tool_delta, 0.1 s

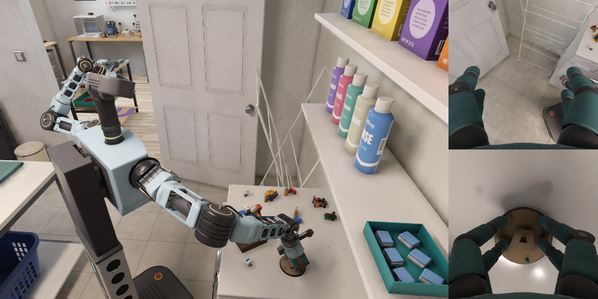R 259 929 667, 29 95 11, 36 0 -93, 41, tips 19 -29 131, 19 29 131, -19 29 131, -19 -29 131. L -488 501 1351, 67 66 32, 42 2 -91, 112, tips 19 66 131, 19 -66 131, -19 -66 131, -19 66 131. Base. Camera 958, -1 54 84, 100 1 0

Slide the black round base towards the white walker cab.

R494499502503500492501t500499500i500500500m500502500r500500500 L500500500500500500500 B500500500
